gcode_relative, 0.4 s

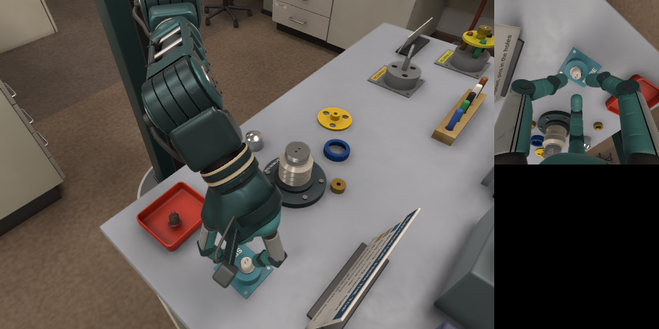R 647 -230 85, 0 0 -100, -98 -21 0, 30, tips 0 -23 153, 20 12 152, -20 12 153. Base. Camera 831 -360 516, -53 40 -74, 62 79 -2

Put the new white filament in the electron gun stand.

G91 G1 X-0.4 Y1.5 Z-31.8 A-0.5 B0.1 C0.0 S30.3
